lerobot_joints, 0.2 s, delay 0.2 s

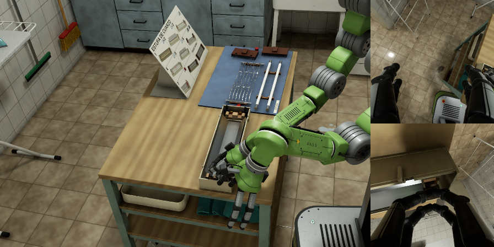R joints -42 -3 37 49 -21 -60 -1, 572 86 63, 73 2 -68, 17 96 21, 0, tips 17 -5 142, 18 5 143, -18 5 144, -18 -5 144. L joints 30 -21 72 74 52 -125 120, 501 398 275, 43 8 -90, 21 -98 1, 126, tips 18 74 147, 18 -74 147, -18 -74 147, -18 74 147. Torso joints 781. Base. Camera 464 1169 1246, 13 -75 -65, -99 -9 -10
{"right_j1.pos": -42.0, "right_j2.pos": -2.5, "right_j3.pos": 37.5, "right_j4.pos": 49.0, "right_j5.pos": -21.1, "right_j6.pos": -60.3, "right_j7.pos": -1.2, "right_grip.pos": 0, "right_thumb_x.pos": 17.3, "right_thumb_y.pos": -5.1, "right_thumb_z.pos": 142.3, "right_index_x.pos": 18.4, "right_index_y.pos": 4.7, "right_index_z.pos": 143.5, "right_middle_x.pos": -18.4, "right_middle_y.pos": 5.1, "right_middle_z.pos": 143.9, "right_ring_x.pos": -18.4, "right_ring_y.pos": -4.9, "right_ring_z.pos": 143.8, "left_j1.pos": 29.9, "left_j2.pos": -20.8, "left_j3.pos": 71.8, "left_j4.pos": 74.4, "left_j5.pos": 52.5, "left_j6.pos": -125.2, "left_j7.pos": 120.0, "left_grip.pos": 100, "left_thumb_x.pos": 18.4, "left_thumb_y.pos": 74.0, "left_thumb_z.pos": 146.6, "left_index_x.pos": 18.4, "left_index_y.pos": -74.1, "left_index_z.pos": 146.5, "left_middle_x.pos": -18.4, "left_middle_y.pos": -74.1, "left_middle_z.pos": 146.5, "left_ring_x.pos": -18.4, "left_ring_y.pos": 74.1, "left_ring_z.pos": 146.5, "t1.pos": 781.3, "forward.pos": 0.0, "left.pos": 0.0, "turn_left.pos": 0.0}

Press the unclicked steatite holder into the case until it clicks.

{"right_j1.pos": -41.9, "right_j2.pos": -2.2, "right_j3.pos": 37.1, "right_j4.pos": 48.4, "right_j5.pos": -20.9, "right_j6.pos": -60.1, "right_j7.pos": -1.3, "right_grip.pos": 0, "right_thumb_x.pos": 18.2, "right_thumb_y.pos": 8.8, "right_thumb_z.pos": 135.3, "right_index_x.pos": 18.4, "right_index_y.pos": -19.4, "right_index_z.pos": 128.5, "right_middle_x.pos": -18.4, "right_middle_y.pos": -20.9, "right_middle_z.pos": 127.9, "right_ring_x.pos": -18.4, "right_ring_y.pos": 20.1, "right_ring_z.pos": 128.8, "left_j1.pos": 29.9, "left_j2.pos": -20.4, "left_j3.pos": 71.8, "left_j4.pos": 74.0, "left_j5.pos": 52.6, "left_j6.pos": -125.3, "left_j7.pos": 120.0, "left_grip.pos": 100, "left_thumb_x.pos": 18.4, "left_thumb_y.pos": 74.0, "left_thumb_z.pos": 146.6, "left_index_x.pos": 18.4, "left_index_y.pos": -74.1, "left_index_z.pos": 146.5, "left_middle_x.pos": -18.4, "left_middle_y.pos": -74.1, "left_middle_z.pos": 146.5, "left_ring_x.pos": -18.4, "left_ring_y.pos": 74.1, "left_ring_z.pos": 146.5, "t1.pos": 780.0, "forward.pos": 0.1, "left.pos": 0.1, "turn_left.pos": 0.0}
